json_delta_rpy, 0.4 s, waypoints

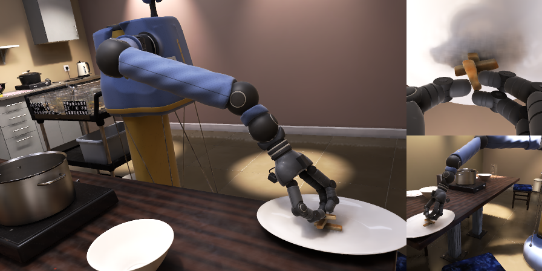R 1035 -691 795, 59 -12 -80, 28 96 6, 4, tips 0 -16 159, 15 14 160, -15 8 159. Camera 1203 -1427 1251, -53 80 -29, 84 52 -14

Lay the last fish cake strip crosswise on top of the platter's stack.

{"arm": {"position": {"x": -0.4, "y": 0.4, "z": -4.4}, "rotation": {"roll": 0.0, "pitch": 0.0, "yaw": 0.1}, "grip": 0.00, "thumb": {"thumb_x": 0.0, "thumb_y": 2.8, "thumb_z": -1.7}, "index": {"index_x": 0.0, "index_y": -3.7, "index_z": -1.9}, "middle": {"middle_x": 0.0, "middle_y": 0.7, "middle_z": 0.0}}}
